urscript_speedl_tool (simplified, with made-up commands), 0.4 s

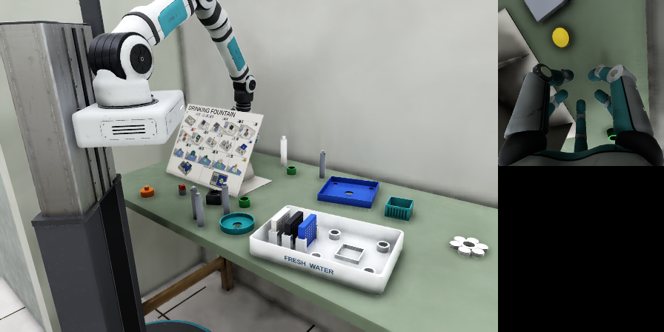R -48 433 1451, -9 99 5, 88 10 -47, 49, tips 0 -32 146, 30 -10 146, 19 26 146, -19 26 146, -30 -10 146. Base. Camera 506, -1 34 94, 100 4 0

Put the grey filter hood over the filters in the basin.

speedl(in_tool([0.068, -0.222, 0.050, -0.15, -0.01, 0.19]), a=5)
rq_move(175)
set_thumb([0.000, 0.000, 0.000])
set_index([0.000, 0.000, 0.000])
set_middle([0.000, 0.000, 0.000])
set_ring([0.000, 0.000, 0.000])
set_little([0.000, 0.000, 0.000])
set_base([0.000, 0.000, 0.000])
